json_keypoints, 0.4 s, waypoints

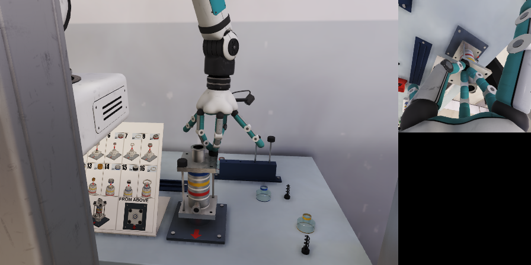R 415 -243 222, -5 5 -100, -92 40 7, 8, tips 0 -11 147, 113 -37 129, 6 10 147, -8 10 147, -113 -37 129. Base. Camera -326 -287 520, 94 11 -34, 11 -99 -1
{"arm": {"points": [421.5, -248.9, 341.4, 427.7, -248.7, 220.7, 402.1, -237.6, 222.7], "thumb": [0.0, -10.9, 146.7], "index": [113.1, -36.7, 128.9], "middle": [6.5, 10.3, 146.9], "ring": [-7.9, 10.3, 147.2], "little": [-112.7, -36.8, 129.2]}, "base": [0.0, 0.0, 0.000]}

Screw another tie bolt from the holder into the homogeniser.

{"arm": {"points": [429.2, -248.4, 376.6, 460.0, -253.8, 256.5, 397.6, -241.8, 256.8], "thumb": [0.0, -28.3, 146.6], "index": [113.7, -37.4, 128.3], "middle": [18.6, 23.1, 146.9], "ring": [-20.1, 25.6, 147.0], "little": [-112.4, -36.7, 130.0]}, "base": [0.5, 0.0, 0.000]}
